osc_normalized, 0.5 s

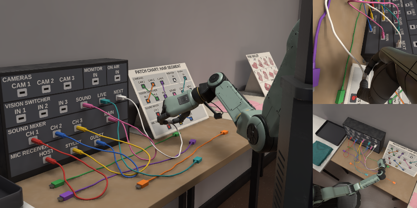R 640 388 847, 60 39 -70, -50 86 5, 6, tips 23 38 128, 25 73 131, 8 54 76, -14 51 68. Base. Camera -597 243 1205, 96 15 -22, 16 -99 0

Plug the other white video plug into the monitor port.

[-0.327, 0.143, 0.606, 0.031, 0.028, 0.052, 1.00, 0.000, 0.000, 0.000, 0.000, 0.000, 0.000, 0.000, 0.000, 0.000, 0.000, 0.000, 0.000, 0.000, 0.000, 0.000]
